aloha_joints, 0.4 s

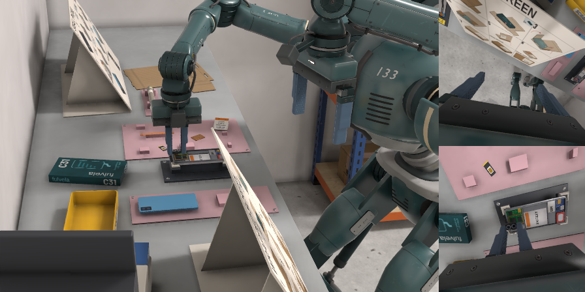R joints 112 35 -116 90 -72 79 -26, 506 -187 849, -1 -1 -100, -96 27 0, 21. L joints 149 39 -125 80 -50 105 -148, 442 273 1113, 0 0 -100, 0 -100 0, 110. Torso joints 248. Base. Camera 1015 1062 1570, -39 -79 -47, -90 43 2
[2.594, 0.682, -2.185, 1.390, -0.865, 1.830, -2.584, 1.00, 1.953, 0.613, -2.020, 1.565, -1.257, 1.375, -0.452, 0.19, 0.248, 0.000, 0.000, 0.000]

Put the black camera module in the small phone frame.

[2.594, 0.683, -2.185, 1.391, -0.865, 1.830, -2.584, 1.00, 1.938, 0.579, -2.010, 1.568, -1.259, 1.362, -0.414, 0.16, 0.248, 0.000, 0.000, 0.000]
